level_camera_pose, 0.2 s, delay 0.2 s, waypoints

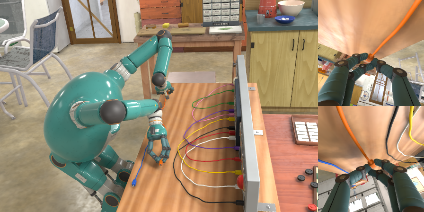R -68 855 1118, 5 68 -73, 93 -30 -22, 0, tips 0 -8 144, 12 14 148, -12 -1 142. L -27 856 1762, 14 67 73, -95 29 -8, 0, tips 0 9 144, 12 -14 147, -12 1 142. Base. Camera 1717, -4 47 88, 100 8 0
R483714530505568427593470478000t500500500i500500500m500500500 L493714690514567573405529492000t500500500i500500500m500500500 B500500500

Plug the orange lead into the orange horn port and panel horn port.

R495703546523568431595470501000t500505498i500485494m500503501 L506702694533568566406528519000t500495498i500513495m500498501
